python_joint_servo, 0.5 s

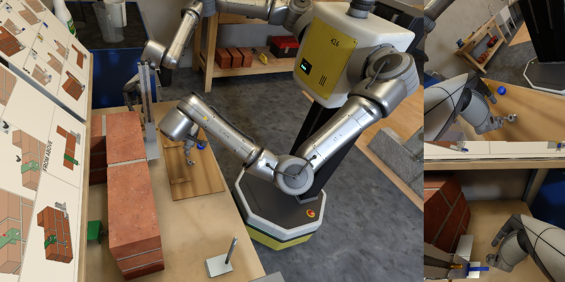R joints 79 54 -96 93 65 -35 103, 759 -161 128, -8 54 -84, 91 -30 -28, 9, tips 16 33 134, 16 69 135, 7 47 80, -11 44 71. L joints 48 23 -32 88 85 -99 -68, 602 51 91, 1 -5 -100, 56 83 -3, 18, tips 15 -27 134, 16 -74 136, 7 -47 80, -11 -43 71. Torso joints 666. Base. Camera 774 637 732, -28 -66 -70, -95 31 9
right.servo_j([1.377, 0.939, -1.680, 1.616, 1.141, -0.619, 1.793])
right.gripper.move(0.009)
right.move_thumb(0.016, 0.033, 0.134)
right.move_index(0.016, 0.069, 0.135)
right.move_middle(0.007, 0.047, 0.080)
right.move_ring(-0.011, 0.044, 0.071)
left.servo_j([0.838, 0.398, -0.553, 1.530, 1.487, -1.727, -1.186])
left.gripper.move(0.018)
left.move_thumb(0.015, -0.027, 0.134)
left.move_index(0.016, -0.074, 0.136)
left.move_middle(0.007, -0.047, 0.080)
left.move_ring(-0.011, -0.043, 0.071)
torso.move(0.666)
base.move(0.000, 0.000, 0.000)

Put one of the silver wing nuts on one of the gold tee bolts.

right.servo_j([1.365, 0.926, -1.691, 1.629, 0.977, -0.658, 1.876])
left.servo_j([0.851, 0.402, -0.600, 1.471, 1.504, -1.726, -1.235])
left.move_thumb(0.015, -0.026, 0.134)
left.move_index(0.016, -0.075, 0.136)
left.move_middle(0.006, -0.047, 0.080)
left.move_ring(-0.011, -0.044, 0.071)
